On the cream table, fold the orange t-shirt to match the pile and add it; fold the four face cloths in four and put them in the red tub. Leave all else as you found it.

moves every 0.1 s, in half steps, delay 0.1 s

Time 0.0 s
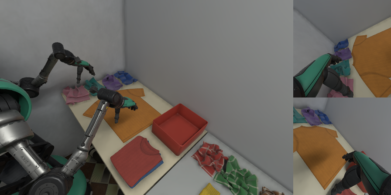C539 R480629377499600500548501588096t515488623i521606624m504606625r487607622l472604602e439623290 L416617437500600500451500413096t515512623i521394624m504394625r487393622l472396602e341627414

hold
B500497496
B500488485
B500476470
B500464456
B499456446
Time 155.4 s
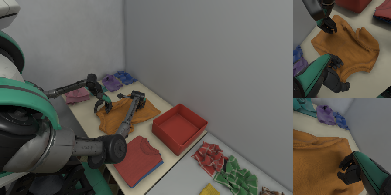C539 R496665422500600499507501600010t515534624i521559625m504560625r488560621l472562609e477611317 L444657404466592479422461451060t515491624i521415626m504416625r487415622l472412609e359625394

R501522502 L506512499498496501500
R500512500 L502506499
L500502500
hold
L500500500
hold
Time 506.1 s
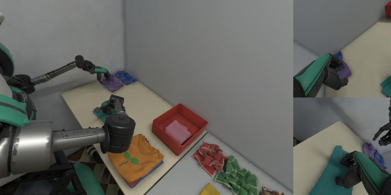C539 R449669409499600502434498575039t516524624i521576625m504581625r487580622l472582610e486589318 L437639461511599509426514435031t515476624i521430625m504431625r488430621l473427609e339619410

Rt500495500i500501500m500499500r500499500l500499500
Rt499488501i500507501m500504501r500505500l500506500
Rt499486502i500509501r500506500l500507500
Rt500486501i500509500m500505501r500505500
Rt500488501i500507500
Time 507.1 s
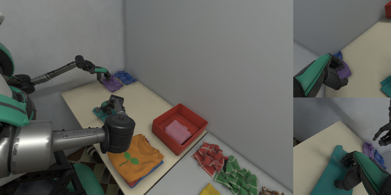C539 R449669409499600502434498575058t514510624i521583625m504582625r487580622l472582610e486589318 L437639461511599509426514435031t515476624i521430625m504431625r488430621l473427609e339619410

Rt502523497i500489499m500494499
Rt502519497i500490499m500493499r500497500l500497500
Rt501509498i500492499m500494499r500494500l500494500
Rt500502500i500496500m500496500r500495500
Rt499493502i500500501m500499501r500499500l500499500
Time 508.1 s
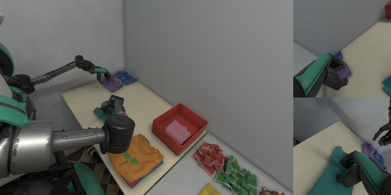C539 R449669410499600502434498575036t515523624i521574625m504575625r487576622l472577610e485589318 L437639461511599509426514435031t515476624i521430625m504431625r488430621l473427609e339619410

R503508496t500490501
Rt500501500i500500501m499500500r500495500l501496500
Rt501512499i500495500m500497500l501495500
Rt502520497i500491499m500495499
Rt502522496i500490498m500495499
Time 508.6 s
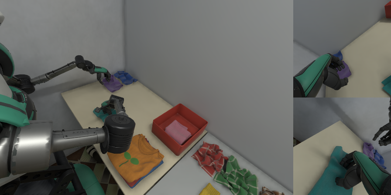C539 R449669409499600502434498575037t515522624i521574625m504574625r487571622l473573610e486589318 L437639461511599509426514435031t515476624i521430625m504431625r488430621l473427609e339619410

Rt502517496i500491498m500494499r500497500l500497500
Rt500507498r500495500l500495500
Rm500495500r500495500
Rt500501500i500497500r500496500l500496500
Rt500506498i500494499m500495499
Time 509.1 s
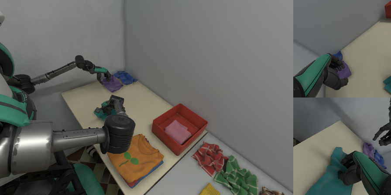C539 R449669410499600502434498575015t516537621i521566624m504568624r487566622l473568610e486589318 L437639461511599509426514435031t515476624i521430625m504431625r488430621l473427609e339619410

R501508497t500507498i500494499r500498500
Rt501509497i500493498m500495499r500498500l500498500
Ri500493499
Rt501509498
Rt501509497m500496499r500498500
Rt501510497i500492498m500495499l500498500
Rr500498500
hold
Rt501510497m500495499r500498500
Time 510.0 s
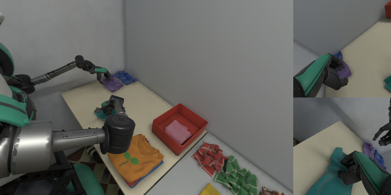C539 R449669410499600502434497575011t516538622i521564625m504565625r487562622l473563610e485589317 L437639461511599509426514435031t515476624i521430625m504431625r488430621l473427609e339619410

hold
hold
Rt501511496i499491498m501494499r500498499l500499500
hold
hold
Rt501512496r500498500l500499500
Ri500491497
Rm500494498
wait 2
R503500496
R503492496
R504478498
R503462501l500499500
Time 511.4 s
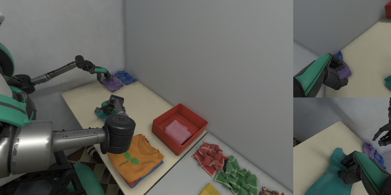C539 R449668409499600502434498575010t516539622i521563625m504563625r487560622l472561610e486588317 L437639461511599509426514435031t515476624i521430625m504431625r488430621l473427609e339619410

R503446501
R504440500
R504440498e515466495
R506440499501500502500e514466493
R510438497502502504500i500490497
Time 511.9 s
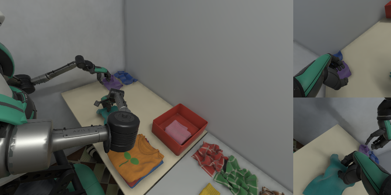C539 R450655409499600502434498575009t516539622i521563625m504563625r487560622l472560610e490580315 L437639461511599509426514435031t515476624i521430625m504431625r488430621l473427609e339619410

R513436496502506504500
R522430491502510504500
R530426489504514504500r501499500
R538426488504518504500t501512495e523462457
R542430486506522504500e522460455
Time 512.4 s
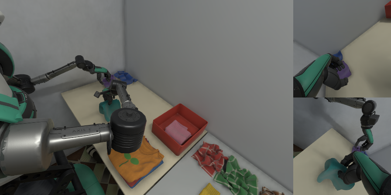C539 R455638408496600505440494580009t516539622i521563625m504563625r487560622l472560610e495572307 L437639461511599509425514435031t515476624i521430625m504431625r488430621l473427609e339619409

R546436484506522504500e519464453
R547446483506522504500
R550454484506524504500t502512496
R553462485504524504500
R558464487506526504500
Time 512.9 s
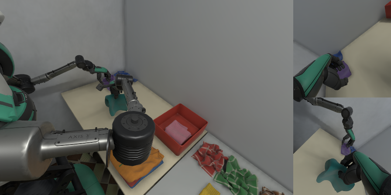C539 R467624404495599511458488590009t515539622i521563625m504563625r488560622l472560610e499566296 L437639461511599509426514435031t515476624i521430625m504431625r488430621l473427609e339619409

R563466487505528502500r500498499
R568470484505530502500
R572470484505532502500m500494498e504480462
R577472484504532500500
R578476486504532500500
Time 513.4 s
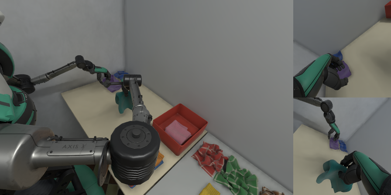C539 R484616401497598517482483597009t513539622i522563625m504563625r488559622l472560610e500561286 L437639461511599509425514435031t515476624i521430625m504431625r488430621l473427609e339619410

R580482485506532499500t504513495
R580484485506532499500
R578488486506532499500l500499500
R576490487506530499500
R578496486506528499500e499496485
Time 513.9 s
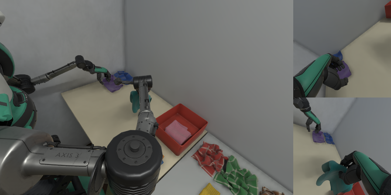C539 R504612397502598522509478597009t512539622i522562625m504563625r488559622l472560610e500561279 L437639461511599509426514435031t515476624i521430625m504431625r488430621l473427609e339619410

R579498483508528498500
R582500481507528496500
R584500480507528496500
R586498480507528496500
R586498480507530496500
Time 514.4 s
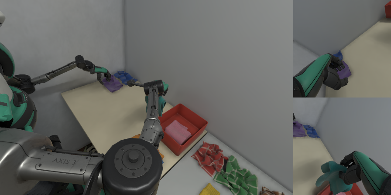C539 R525611393510596526532472591009t512539622i522562625m504563625r488559622l472559610e500562275 L437639461511599509426514435031t515476624i521430625m504431625r488430621l473427609e339619410

R586500480507528496500
R585500482507526496500r500498500e499504498
R581500484508526494500e501504506
R575498489508524494500
R571498494506522495500
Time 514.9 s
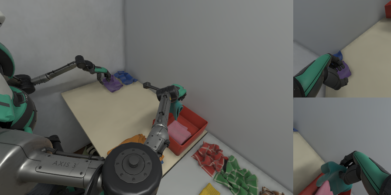C539 R546611389520594529551465579009t512539622i522562625m504563625r488559622l472559610e500563276 L438639461511599509426514435031t515476624i521430625m504431625r488430621l473427609e339619410

R566500498506520495500
R558502505506518495500
R552506510506516495500
R553514516506514495500
R554526518505512493500
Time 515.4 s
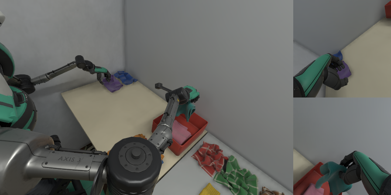C539 R562612390528591530560459568008t512539622i522562625m504563625r488559622l472559610e500567283 L438639461511599509426514435031t515476624i521430625m504431625r488430621l473427609e339619410

R551536522505512493500
R548540521505512493500
R544542521505510493500
R540538518506508495500
R529532513504506496500
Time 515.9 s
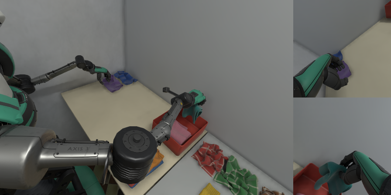C539 R575621395535588531564453561008t512539622i522562625m504563625r488559622l472559610e498575296 L438639461511599509426514435031t515476624i521430625m504431625r488430621l473427609e339619410

R518522509503504496500
R509510504
R503504501502502499500
hold
R500498500
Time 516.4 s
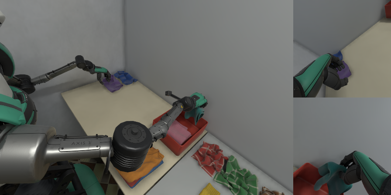C539 R578625397537587532565451558008t512539622i522562625m504563625r488559622l472559610e497577300 L438639461511599509426514435031t515476624i521430625m504431625r488430621l473427609e339619410

hold
hold
hold
hold
Rt505513496
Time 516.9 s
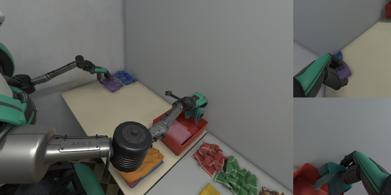C539 R578625397537587532565450558008t512539622i522562625m504563625r488559622l472559610e497577300 L438639461511599509426514435031t515476624i521430625m504431625r488430621l473427609e339619410

R500500500
R498506501i499491497m500494498
R498514501
R498526501t505513495i499490497
R500536500
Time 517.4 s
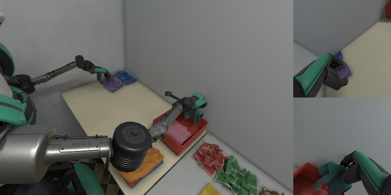C539 R578627397538587532565450558008t512539622i521562625m504563625r488558622l472559610e496579301 L437639461511599509426514435031t515476624i521430625m504431625r488430621l473427609e339619410

R498542501502502499500
R498540501t505514495m500493498l500499500
R497540499
R496536496500500500500r500498500
R492532493498500501500
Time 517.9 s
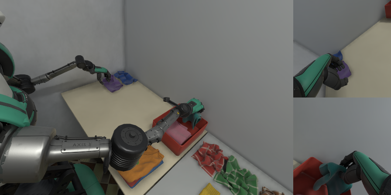C539 R578637397538586533565450557008t512539622i521561625m504562626r488558622l472559610e493585303 L438639461511599509426514435031t515476624i521430625m504431625r488430621l473427609e339619410

R487532488i499490497e498508492
R484526486499500503500e503508483
R482522482497500504500
R479520479496500506500t505515495r500498499
R476518478496500504500l500499500
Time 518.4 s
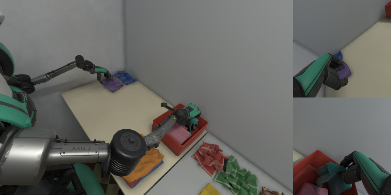C539 R574644394536588531566452558008t512539623i521561625m504562626r487557622l472558610e493587299 L438639461511599509425514435031t515476624i521430625m504431625r488430621l473427609e339619410

R475518477496500504500
R476516478496500504500i500490497m500493497
R477514480495500507500t505516494
R476516478495500507500
R477514480495500507500i499490497
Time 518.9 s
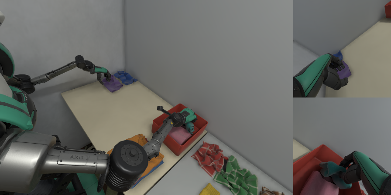C539 R568648388532591528568458560008t512538623i522561625m504562625r487557622l472558610e495588291 L438639461511599509426514435031t515476624i521430625m504431625r488430621l473427609e339619410

R478516482495500507500
R484510486495500507500
R488508490i499490497m501493498r500498500
R495502494l500499500
R496502497498500501500
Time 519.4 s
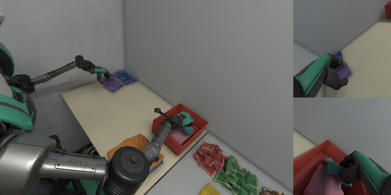C539 R564651384528593524570463561008t512538623i521560625m504561626r487556622l472557610e495587287 L438639461511599509426514435031t515476624i521430625m504431625r488430621l473427609e339619410

Ri499490496m500493497
Rt505518493
hold
hold
R497500499499500503500
R493504495497500504500
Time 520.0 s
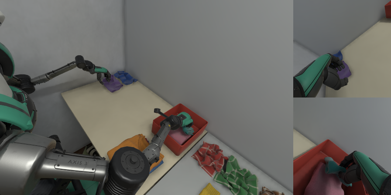C539 R563652384527593523570464562008t512538623i521560625m504561626r487556622l472557610e495587287 L438639461511599509426514435031t515476624i521430625m504431625r488430621l473427609e339619410

R490506489496500506500
R487510487495500507500
R487510487493500508500
R485508487491500509500
R485506487492500511500i500490497
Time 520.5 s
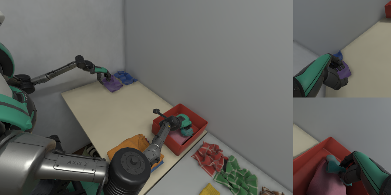C539 R560654381521596519572472564008t512538623i520560625m504561625r487556622l472557610e496585286 L438639461511599509426514435031t515476624i521430625m504431625r488430621l473427609e339619410

R485506487494500510500
R487504488495500507500
R491504491494500505500
hold
R497500499
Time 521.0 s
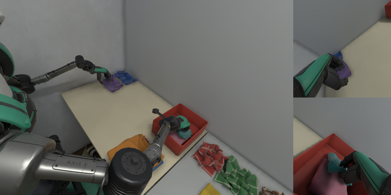C539 R557656378515598514573479565008t512537623i521559625m504560625r487555622l472557610e497583285 L437639461511599509426514435031t515476624i521430625m504431625r488430621l473427609e339619410

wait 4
R499500498
R499500498498502501500t504517494m500494498
R498502496497502504500t504515495i499492497
R496502497t504514496i499493498m500495499
R496502497497500504500t504510497i500495499m500496499r500501500l500501500
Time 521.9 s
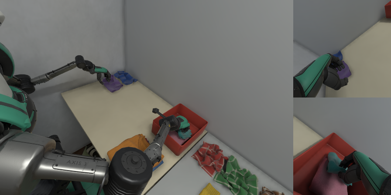C539 R557656378514598513574481565008t512536624i521559625m504560625r487555622l472557610e497583285 L438639461511599509426514435031t515476624i521430625m504431625r488430621l473427609e339619410

R496500497t503502499i500499499m500499499r500504500l500505500
R498498496497500504500t503495500i500503500m500502500r500507499l500508500
R498498496496500504500t503497500i500501500m500501500r500505499l500506500
R498496496496500504500t503494500i500505500m500505500r500507500l500507500
R496496497496500504500i500503500m501503500r500503500l500503500
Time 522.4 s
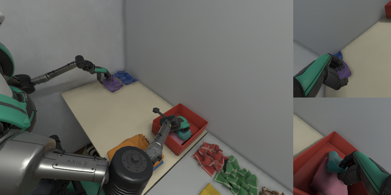C539 R556656377511599510574485565017t515531624i521563625m504562626r487563621l472565610e497582285 L438639461511599509426514435031t515476624i521430625m504431625r488430621l473427609e339619410

R496496497494500505500t501493500i500505500m500505500r500505500l500505500
R497496499494500505500t500498500i500502500m500502500r500502500l500502500
R497494499496500504500t499498500i500503500m500503500r500504500l500504500
R496492497497500504500t499499500i500502500m500503500e504488503
R496486497497500504500i500502500r500503500l500503500
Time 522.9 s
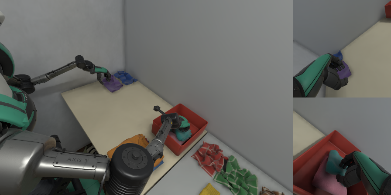C539 R555655376507600506575491566027t515526624i521568625m504568626r487568621l472570610e497580286 L438639461511599509426514435031t515476624i521430625m504431625r488430621l473427609e339619410

R499478498t500498500i500502500m500502500
R499468498
R498458496499500503500t500499500
R494454496
R492450497500500500500
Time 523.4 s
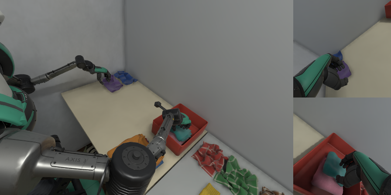C539 R554647376505600505575493566031t515524624i521570625m504570626r487570621l472572610e498576284 L438639461511599509425514435031t515476624i521430625m504431625r488430621l473427609e339619409

R487446497503500496500
R481442498504500496500
R474442497506500495500
R468448498505500493500e502480472
R464462500e501482479
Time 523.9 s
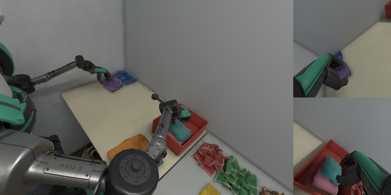C539 R549633375510599509575487565031t515524624i521570625m504570626r487570621l472572610e499572276 L438639461511599509425514435031t515476624i521430625m504431625r488430621l473427609e339619409

R458476501
R443488502
R428490503
R417492503
R411494504
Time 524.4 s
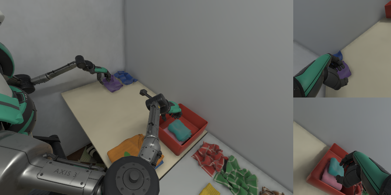C539 R534629376511599509575486565031t515524624i521570625m504570626r487570621l472572610e498570272 L438639461511599509425514435031t515476624i521430625m504431625r488430621l473427609e339618409

R412496503
R419496504
R439496503e502496504
R457498503
R480498501
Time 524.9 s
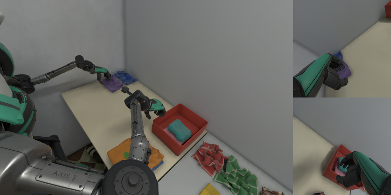C539 R517628376511599509575486565031t515524624i521570625m504570626r487570621l472572610e498571271 L437639461511599509425514435031t515476624i521430625m504431625r488430621l473427609e339619409

hold
hold
R500500500
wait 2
L506502508
L512508519t500499500r500501500l500501500
L520514535499504503500i500501500
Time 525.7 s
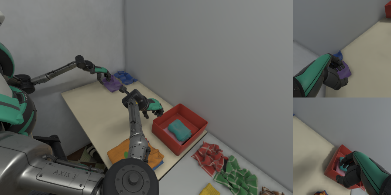C539 R515628376511599509575486565031t515524624i521570625m504570626r487570621l472572610e498571271 L438639462511599509425514435031t515476624i521430625m504431625r488430621l473427609e340619410

L526520547497506504500m500501500r500502500l500502500
L533524557497506504500t500495499i500502500r500501500
L537530560498506501500t500499500m500502500r500501500
L537532560498506501500t500497500m500501500
L532534556499506503500t501492498i500504499m500502499
